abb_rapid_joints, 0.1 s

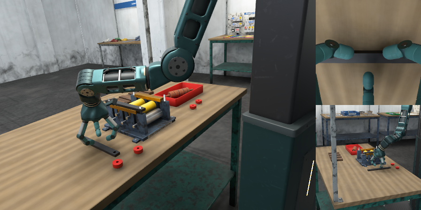R joints -52 16 74 -38 -76 -107, 386 288 23, 0 0 -100, -96 28 0, 48, tips 0 -32 137, 28 16 136, -28 16 137. Torso joints 823. Base. Camera -323 510 411, 77 -53 -36, -59 -80 -9
MoveAbsJ [-52.2,15.7,74.4,-37.9,-76.4,-106.9], vmax, fine, tool0;
g_MoveTo 48.3;
Set_thumb [0.0,-32.4,136.7];
Set_index [28.0,16.2,136.5];
Set_middle [-28.2,16.3,136.7];
Set_torso [822.9];
Set_base [0.0,0.0,0.0];

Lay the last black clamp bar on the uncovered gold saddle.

MoveAbsJ [-52.3,15.9,74.0,-38.0,-76.3,-106.9], vmax, fine, tool0;
g_MoveTo 48.1;
Set_thumb [0.0,-32.6,136.6];
Set_index [28.0,16.3,136.6];
Set_middle [-28.1,16.3,136.8];
